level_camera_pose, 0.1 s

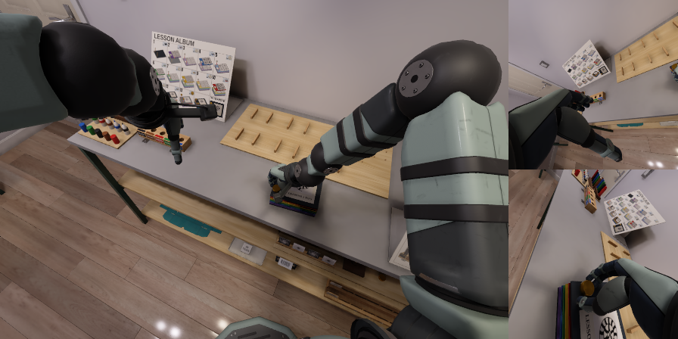R 73 586 403, 1 100 -2, -48 2 88, 27, tips 13 19 104, 20 60 106, 5 58 105, -9 35 49. L -148 306 323, 0 100 0, 21 0 -98, 81, tips 13 10 103, 18 -89 104, 3 -89 105, -11 -90 102. Base. Camera 1458, 0 77 63, 100 0 0
R518647351501600498452502588027t500500500i500500500m500500500r500500500 L463576331500600500521500402081t500500500i500500500m500500500r500500500 B500500500

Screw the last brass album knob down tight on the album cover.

R518646351500600499420501560026i500499500
